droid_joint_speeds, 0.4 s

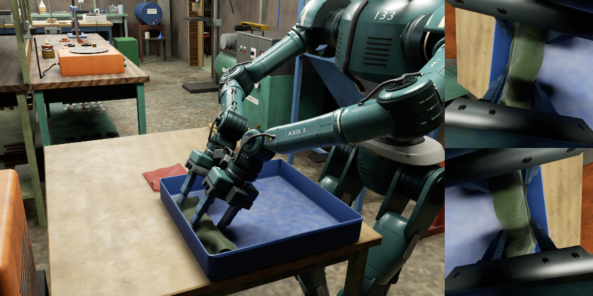R joints 56 15 -79 80 30 -69 -20, 564 -26 35, 51 5 -86, 86 -5 51, 57. L joints 76 23 -109 84 46 -50 -13, 569 68 35, 51 -12 -85, -85 7 -52, 57. Torso joints 441. Base. Camera 891 757 518, -43 -83 -37, -89 45 2

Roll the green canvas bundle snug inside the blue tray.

[-0.08, 0.05, -0.09, 0.15, -0.49, 0.06, 0.27, 0.48, -0.13, 0.08, 0.03, 0.17, -0.72, -0.03, 0.43, 0.49, 0.000, 0.000, 0.000, 0.000]
